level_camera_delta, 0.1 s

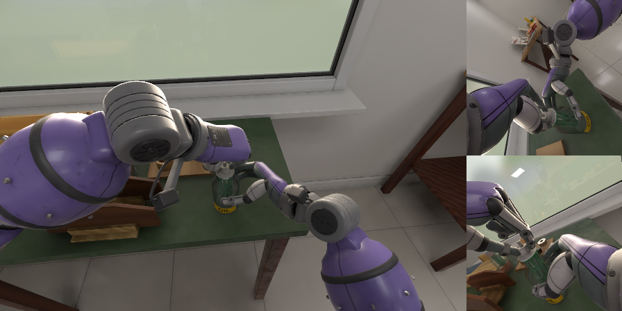R -13 410 293, -89 45 4, 4 -1 100, 53, tips 15 12 124, 21 79 125, 4 81 125, -12 78 121. L -17 337 289, -11 92 39, -95 2 -31, 5, tips 15 -33 124, 16 -62 126, 7 -45 63, -11 -43 56. Base. Camera 482, 0 73 69, 100 0 0

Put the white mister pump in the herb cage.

R500503500499500500485t501542488i499477495m500487497r500495500 L500499501500500500502t500502500i500498500m500500500r500500500 B500500500
